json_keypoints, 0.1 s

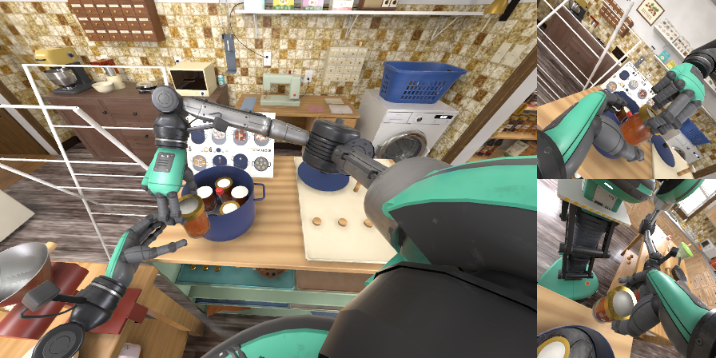R 402 -20 265, 3 -1 -100, -78 62 -3, 61, tips 16 7 124, 24 84 125, 6 83 125, -10 43 56, -22 42 51. L 392 26 224, 13 -98 -13, -99 -13 -1, 90, tips 15 6 124, 21 -100 125, 4 -100 125, -13 -100 122, -28 -100 105. Base. Head -32 42. Camera 77 -45 598, 62 -39 -68, -52 -85 1
{"right": {"points": [398.1, -19.0, 384.7, 433.4, -44.9, 265.8, 370.2, 5.6, 263.6], "thumb": [16.1, 7.4, 124.4], "index": [23.6, 83.9, 125.2], "middle": [6.4, 82.7, 125.2], "ring": [-10.2, 43.0, 56.2], "little": [-21.9, 41.7, 50.9]}, "left": {"points": [376.1, 143.5, 239.1, 337.1, 18.3, 223.2, 446.6, 32.8, 224.1], "thumb": [15.1, 5.6, 124.1], "index": [20.9, -99.7, 125.4], "middle": [3.7, -99.9, 125.1], "ring": [-12.9, -100.0, 121.8], "little": [-27.8, -99.9, 104.7]}, "base": [0.0, 0.0, 0.000], "head": [-0.550, 0.739]}

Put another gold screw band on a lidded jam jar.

{"right": {"points": [389.3, 13.4, 389.3, 424.0, 3.2, 270.3, 361.3, 23.1, 268.5], "thumb": [17.9, 43.3, 117.4], "index": [22.7, 64.8, 122.5], "middle": [6.2, 66.7, 121.7], "ring": [-10.6, 42.5, 56.0], "little": [-21.4, 41.3, 51.2]}, "left": {"points": [376.3, 144.1, 238.6, 339.1, 19.1, 222.7, 445.2, 33.2, 223.5], "thumb": [15.1, 2.6, 124.2], "index": [20.9, -96.7, 125.5], "middle": [3.7, -96.9, 125.1], "ring": [-12.9, -98.0, 121.8], "little": [-27.8, -97.9, 105.7]}}
